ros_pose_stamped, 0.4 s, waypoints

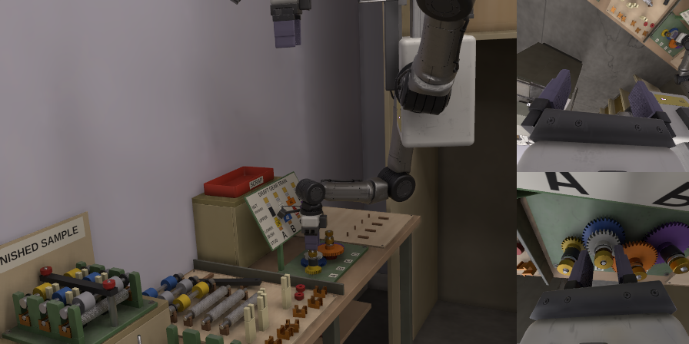R 358 -106 77, 1 0 -100, -5 -100 0, 36. L 327 461 729, 0 0 -100, 0 -100 0, 94. Base. Camera 173 1678 756, 18 -95 -23, -98 -17 -7
right_pose: {position: {x: 0.3584, y: -0.1060, z: 0.0771}, orientation: {x: -1.000, y: 0.026, z: -0.005, w: 0.000}}
right_gripper: {position: 0.0362}
left_pose: {position: {x: 0.3271, y: 0.4613, z: 0.7292}, orientation: {x: 1.000, y: 0.000, z: 0.000, w: 0.000}}
left_gripper: {position: 0.0940}
base: {forward: 0.0000, left: 0.0000, turn_left: 0.000}

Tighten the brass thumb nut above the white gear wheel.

right_pose: {position: {x: 0.3585, y: -0.1072, z: 0.0773}, orientation: {x: -0.908, y: -0.418, z: -0.001, w: 0.001}}
left_pose: {position: {x: 0.3271, y: 0.4613, z: 0.7287}, orientation: {x: 1.000, y: 0.000, z: 0.000, w: 0.001}}
base: {forward: 0.0000, left: 0.0001, turn_left: 0.000}
